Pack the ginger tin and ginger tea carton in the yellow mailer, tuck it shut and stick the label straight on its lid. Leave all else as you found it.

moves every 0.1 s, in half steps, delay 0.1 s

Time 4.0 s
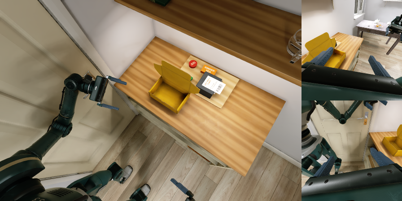C568 R490677219426534558555481581110e493682126 L447658316591534477469518407110e356687289

hold
R502498502499504506500 L500504498502502498500
R505498507494508517500 L503508497507504495500
R507496514489514528500 L503514495512506492500
R510496519485520540500 L504520493516510491500
R512494521484522546500 L502524490523512491500
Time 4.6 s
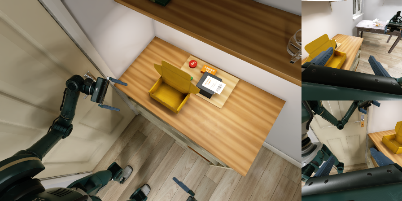C568 R491676221426526562563494577110e492683126 L448660315592532475467526409110e356688288

R514494522483522547500 L499528487527514490500
R514496522481522547500 L497530487529514490500
R514496522482524545500 L496530489528512492500
R516496522484524546500 L496530489528512492500
R516496522484524546500 L494530488530512493500
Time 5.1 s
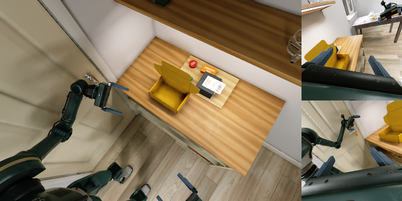C568 R496675227435504576571540558110e487686126 L447669312591530472459553425110e353692282

R516498522481524547500 L496530491530512494500
R516498522481522547500 L496532489530512494500
R517500524484522546500 L496532489530512494500
R517500524484524546500 L496532489531510497500
R517500522481524547500 L498530489531510497500
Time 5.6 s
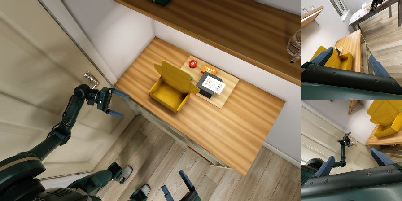C568 R500674234454493588555576535110e483687123 L446677309590534471456573448110e350694279

R519500523481522547500 L498530489531510497500
R521504523482522545500 L500530490531510497500
R521506523482522545500 L500530490531508497500
R523506524481522547500 L500530490531508497500
R523508524481522547500 L500530490531508499500
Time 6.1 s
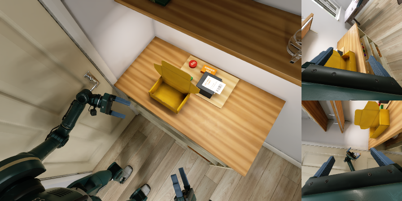C568 R505675239473493596524596513110e484685120 L446684306589538474455585473110e348696276

R524510522483522547500 L503530488533506499500
R522508519485522548500 L505530489533506499500
R521508515487520548500 L505530489533506501500
R520510513489520551500 L504530491532506503500
R519512508489522551500 L506528491532504503500e495506487
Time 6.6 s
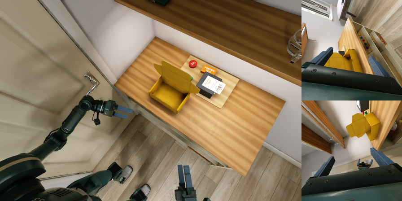C568 R511677245494500600480598499110e491678118 L447693303587545481455589503110e344697272

R517514506491522549500 L508526490532504503500e497506487
R516514502493522550500 L508526490532504505500e494504488
R517514498493524550500 L506526491531504507500
R518516494491526547500 L506524491533504507500
R521516490492526545500 L507524489533504507500
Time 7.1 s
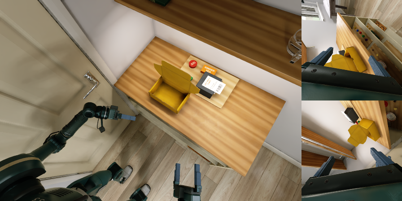C568 R516681245515511598434575502110e500665117 L449700300584554494451580534110e342698269

R521514490494528546500 L506522491531504509500
R519514490494530544500 L504520493530504511500
R515514489494532544500 L503518495530504511500
R511514488492534543500 L501518494530504513500
R507516487492534543500 L501516494529504515500
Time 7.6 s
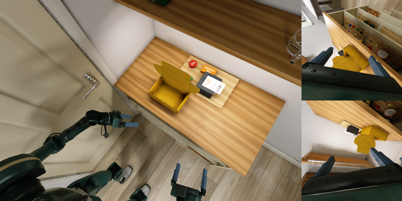C568 R520685243533525591413546519110e504660118 L450706298579561506447564555110e342698269

R505518489490532543500 L503514495529504515500
R501518488490532543500 L504514493529504517500
R499518487489534541500 L504512493527502518500
R497518487489536541500 L503510495527502518500
R496516489489536541500 L505510495526504520500
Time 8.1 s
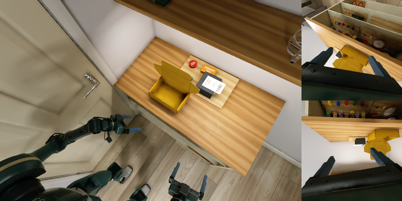C568 R521690239545548576411513544110e506662122 L450709297569569521441538571110e344699269

R497516487489538539500e508524539 L506508493524504522500
R495516487490538537500 L505504495524502522500
R492516488490540535500 L503502497522502521500
R492514488488540534500 L503502497518502519500
R492512490489534528500 L503502497513502515500
